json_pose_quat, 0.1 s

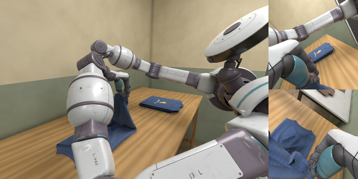R 835 -90 257, -8 -26 -96, 30 92 -27, 1, tips 20 42 154, 29 63 155, 6 64 154. L 624 -26 255, -11 -35 -93, 30 88 -36, 0, tips 19 -52 152, 30 -62 154, 6 -72 153. Base. Camera 393 612 454, 27 -93 -24, -96 -27 0
{"right": {"position": [0.835, -0.090, 0.257], "rotation": [0.020, -0.155, -0.979, 0.134], "gripper": 0.001, "thumb": [0.020, 0.042, 0.154], "index": [0.029, 0.063, 0.155], "middle": [0.006, 0.064, 0.154]}, "left": {"position": [0.624, -0.026, 0.255], "rotation": [0.026, -0.158, -0.970, 0.183], "gripper": 0.000, "thumb": [0.019, -0.052, 0.152], "index": [0.030, -0.062, 0.154], "middle": [0.006, -0.072, 0.153]}, "base": [0.000, 0.000, 0.000]}

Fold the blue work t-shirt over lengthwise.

{"right": {"position": [0.844, -0.061, 0.249], "rotation": [0.020, -0.155, -0.976, 0.155], "gripper": 0.000, "thumb": [0.023, 0.063, 0.147], "index": [0.029, 0.050, 0.150], "middle": [0.006, 0.059, 0.152]}, "left": {"position": [0.634, 0.005, 0.247], "rotation": [0.033, -0.157, -0.966, 0.204], "thumb": [0.023, -0.066, 0.147], "index": [0.029, -0.052, 0.150], "middle": [0.006, -0.070, 0.152]}}
